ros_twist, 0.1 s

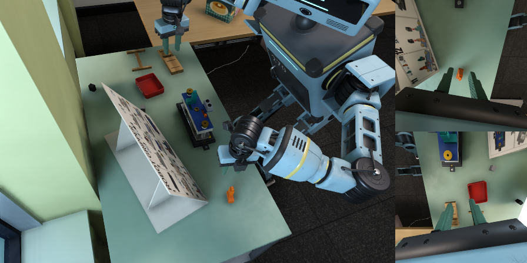R 519 -217 224, 0 0 -100, 99 12 0, 37. L 521 268 112, 0 -1 -100, -95 30 0, 36. Base. Camera 857 549 874, -32 -49 -81, -89 44 9

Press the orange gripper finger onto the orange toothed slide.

right_twist: {linear: {x: 0.000, y: 0.000, z: 0.000}, angular: {x: 0.00, y: 0.00, z: 0.00}}
right_gripper: {position: 0.037}
left_twist: {linear: {x: 0.042, y: 0.149, z: -0.050}, angular: {x: 0.05, y: -0.04, z: -0.15}}
left_gripper: {position: 0.036}
cmd_vel: {linear: {x: 0.000, y: 0.000}, angular: {z: 0.00}}
